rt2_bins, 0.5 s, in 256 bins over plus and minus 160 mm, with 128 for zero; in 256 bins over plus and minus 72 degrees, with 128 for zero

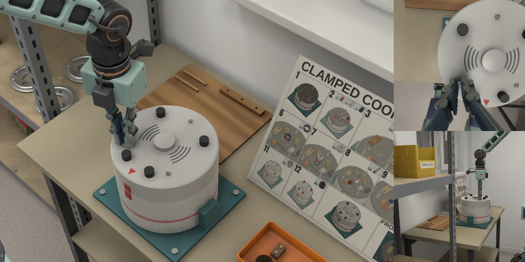R 395 42 920, 0 0 -100, 43 -90 0, 8. Base. Camera 43 -602 1754, 42 51 -75, 76 -65 -2

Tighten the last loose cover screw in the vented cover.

0 129 128 128 127 128 200 213 128 128 128
